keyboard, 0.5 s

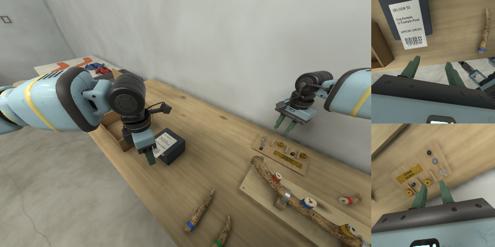R 414 399 409, -1 100 0, -49 0 87, 32. L -118 353 254, 2 100 1, 45 0 -90, 64. Base. Head 0 42. Camera 1367, 0 67 74, 100 0 0

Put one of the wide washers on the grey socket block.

R> a25 f25 w18 q17
